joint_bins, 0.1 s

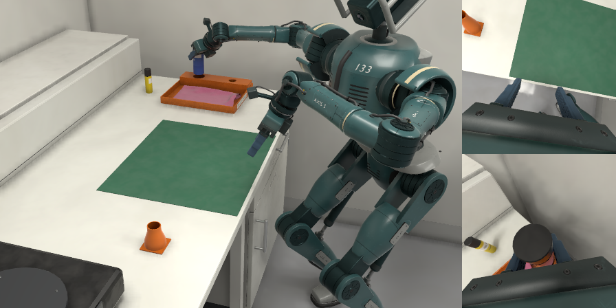R joints 111 114 -106 95 -143 69 -114, 263 -788 130, 18 -75 -64, -97 -23 0, 44. L joints 96 37 -85 120 81 -74 42, 431 40 167, 34 -32 -89, -69 -73 0, 70. Torso joints 265. Base. Camera 1016 1086 824, -38 -78 -50, -90 44 1

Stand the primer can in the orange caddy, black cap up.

128 128 127 128 128 127 129 78 128 128 128 128 128 128 128 162 128 128 128 128
